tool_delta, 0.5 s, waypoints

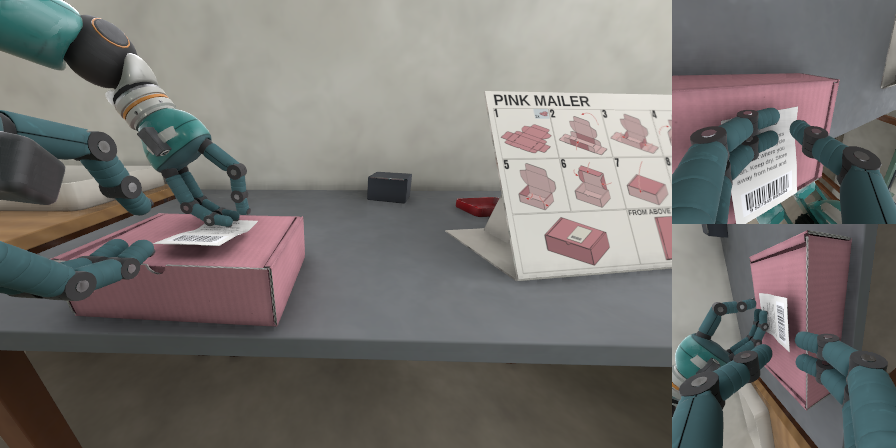R -171 71 185, 6 55 83, -5 84 -55, 20, tips 0 -19 146, 12 18 146, -12 18 147. L -151 107 341, 56 83 -2, 83 -56 -6, 9, tips 0 14 146, 12 -12 147, -12 -12 147. Base. Camera 203, 0 35 94, 100 0 0

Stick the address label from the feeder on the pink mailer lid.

R499499503500500500501t500500500i500500501m500499500 L497497501501498499535t500500500i500464505m500467505 B500500500
